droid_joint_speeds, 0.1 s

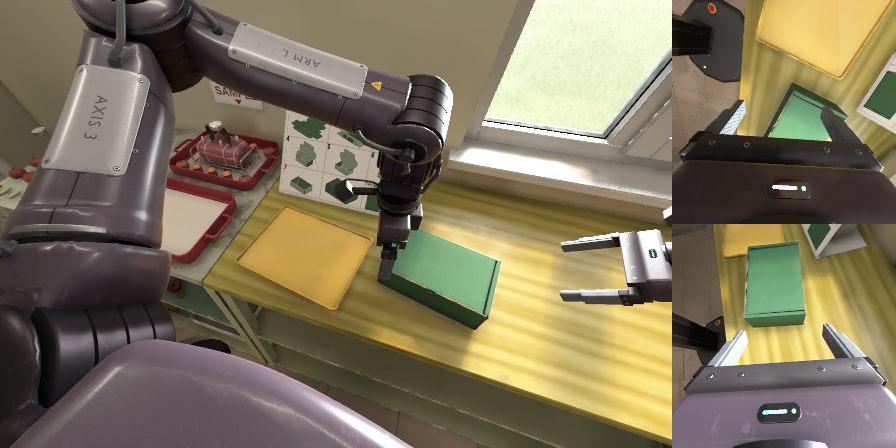R joints 121 45 -147 83 -13 56 -115, 571 -204 1037, -1 71 -71, 100 1 0, 110. L joints 122 29 -117 110 -71 22 98, 447 112 1040, 0 1 -100, 94 35 0, 110. Torso joints 766. Base. Head 30 49. Camera 124 38 1474, 57 33 -75, 50 -87 0

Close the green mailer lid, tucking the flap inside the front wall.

[-0.01, -0.02, 0.01, -0.03, 0.00, 0.02, 0.01, 0.00, 0.00, 0.00, 0.00, 0.00, 0.00, 0.00, 0.00, 0.00, 0.000, 0.000, 0.000, 0.00, 0.00, 0.00]
